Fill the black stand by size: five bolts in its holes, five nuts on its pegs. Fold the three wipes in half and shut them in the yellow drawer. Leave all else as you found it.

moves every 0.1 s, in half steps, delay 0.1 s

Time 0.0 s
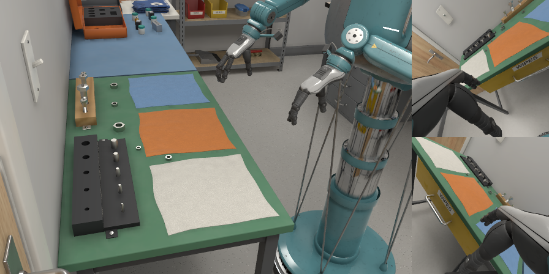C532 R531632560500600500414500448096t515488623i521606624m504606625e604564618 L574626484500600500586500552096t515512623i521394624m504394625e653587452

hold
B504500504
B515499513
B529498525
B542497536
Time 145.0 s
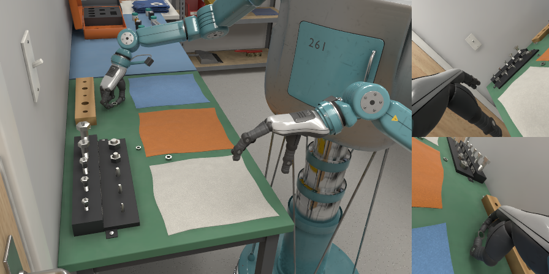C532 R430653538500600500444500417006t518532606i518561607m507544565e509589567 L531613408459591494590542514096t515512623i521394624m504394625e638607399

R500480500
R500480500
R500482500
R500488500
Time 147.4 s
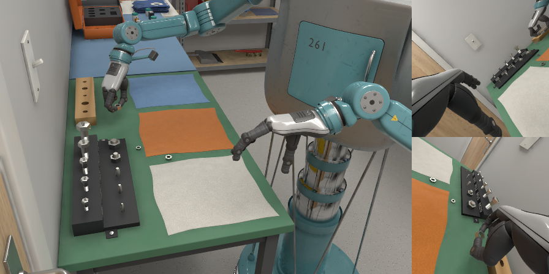C532 R441638499500600500463500407006t518532606i518561607m506545565e505587565 L531613408459591494590542514096t515512623i521394624m504394625e638607399

R519498430500494500500
R518498432500494500500
R516498431500494500500
R513500432
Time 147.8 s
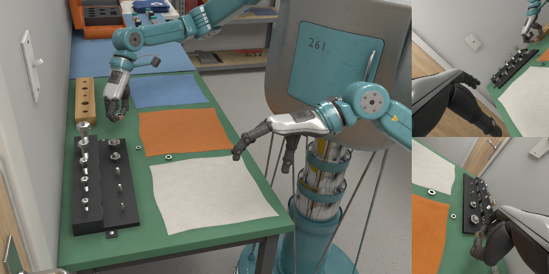C532 R445638485500600501467501406006t518532606i518561607m506545565e501589560 L531613408459591494590542514096t515512623i521394624m504394625e638607399

R510502432500496500500
R509502434498494499500
R508502433
R507504435499496502500
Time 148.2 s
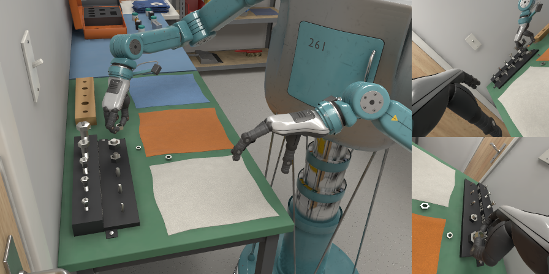C532 R446639471501600500470500405006t518532606i518561607m506545565e496592551 L531613408459591494590542514096t515512623i521394624m504394625e638607399

R506504437499496502500
R505504438500496500500
R505504441
R506506444500498500500
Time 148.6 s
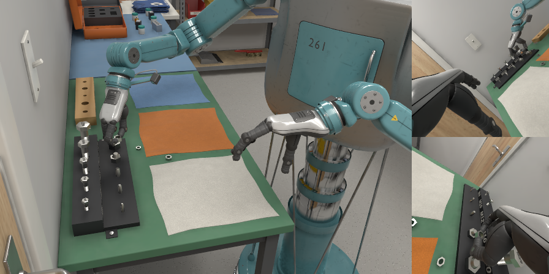C532 R447639460500600501472501404006t518532606i518561607m507545565e494595541 L531613408459591494590542514096t515512623i521394624m504394625e638607399

R504506447
R505506450497498501500
R508508454
R507510458
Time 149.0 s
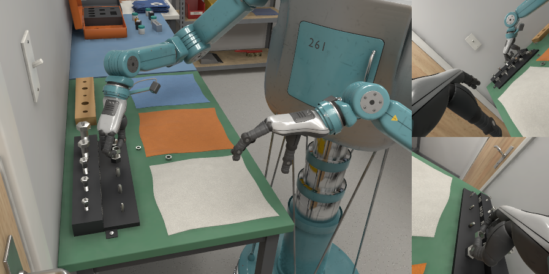C532 R449641449500600500473500404006t518532606i518561607m506545565e493598532 L531613408459591494590542514096t515512623i521394624m504394625e638607399

R506512464
R507514467
R506514473
R504510484
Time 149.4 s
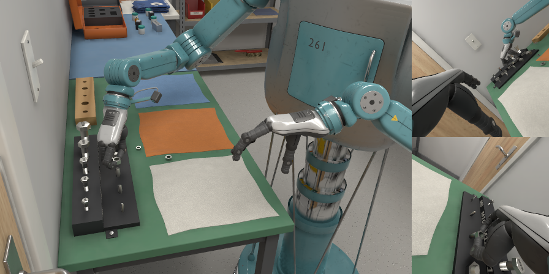C532 R450644442500600500473500404006t518532606i518561607m506545565e493599526 L531613408459591494590542514096t515512623i521394624m504394625e638607399

hold
hold
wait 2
R501502498
hold
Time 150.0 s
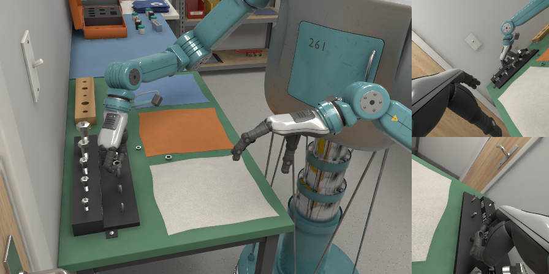C532 R450644441500600500473500404006t518532606i518561607m506545565e493600525 L531613408459591494590542514096t515512623i521394624m504394625e638607399

R501504498
R498504499
R498504499
R500504500
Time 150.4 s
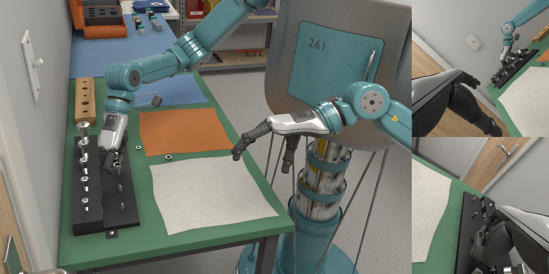C532 R450645441500600500473500404006t518532606i518561607m506545565e493600525 L531613408459591494590542514096t515512623i521394624m504394625e638607399

R500506500502500501500
R500506500t499503499i501496498
R500506500
R500508500
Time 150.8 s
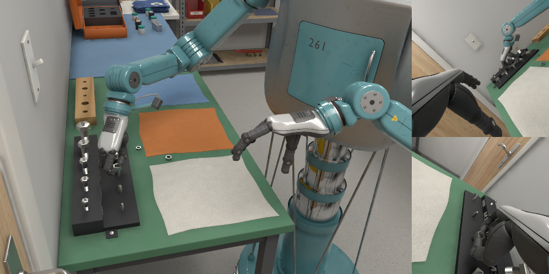C532 R450646441500600500473500404006t517532606i518561607m506545565e494600524 L531613408459591494590542514096t515512623i521394624m504394625e638607399

R500508500
R500508500
R500508500
R502510501
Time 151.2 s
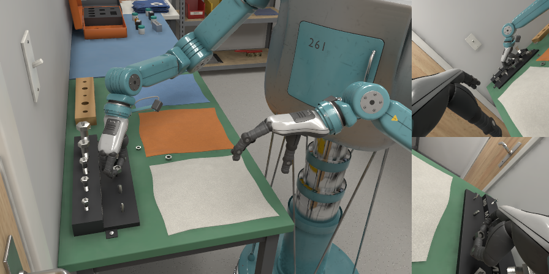C532 R450648441500600500473500404006t517532606i518561607m506545565e494600524 L531613408459591494590542514096t515512623i521394624m504394625e638607399

R500508500
R500508500
R500508500
R500508500
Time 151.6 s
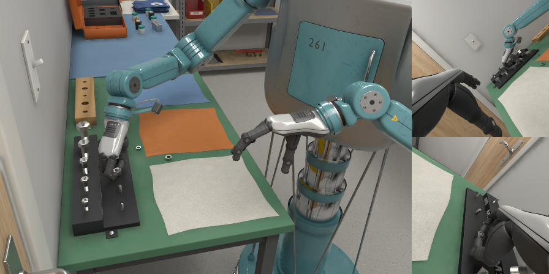C532 R450650441500600500473500404006t517532606i518561607m506545565e494601524 L531613408459591494590542514096t515512623i521394624m504394625e638607399

R500506500
R500504500
hold
hold
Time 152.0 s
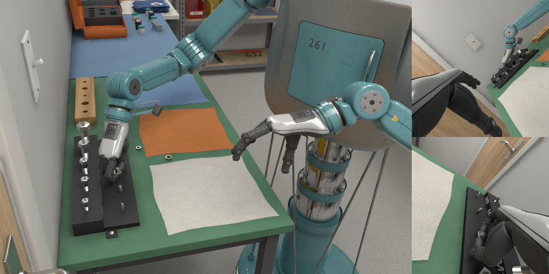C532 R450651441500600500473500404006t517532606i518561607m506545565e495601524 L531613408459591494590542514096t515512623i521394624m504394625e638607399

hold
Rt500501499i500498499
Rt501500500i500499500
Rt500499500i500501500
Rt500498500i500502500
Rt499497500i500503500
